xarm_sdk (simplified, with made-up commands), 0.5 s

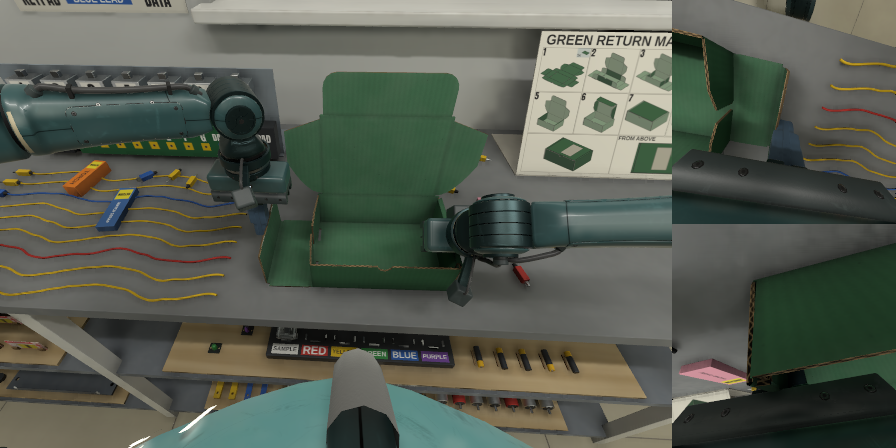R 487 -162 26, 59 2 -81, -3 100 0, 9. L 469 153 64, -1 1 -100, -1 100 1, 0. Base. Head 3 46. Camera 110 5 445, 70 4 -71, 6 -100 0
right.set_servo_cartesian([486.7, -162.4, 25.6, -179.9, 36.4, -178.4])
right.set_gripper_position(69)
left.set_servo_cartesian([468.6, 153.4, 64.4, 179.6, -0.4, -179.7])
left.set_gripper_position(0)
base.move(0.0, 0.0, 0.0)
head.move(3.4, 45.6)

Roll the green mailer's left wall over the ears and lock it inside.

right.set_servo_cartesian([486.9, -161.3, 23.1, -180.0, 37.2, -178.2])
right.set_gripper_position(0)
left.set_servo_cartesian([468.4, 149.8, 26.9, 179.9, -0.4, -179.7])
left.set_gripper_position(1)
base.move(0.0, 0.1, 0.0)
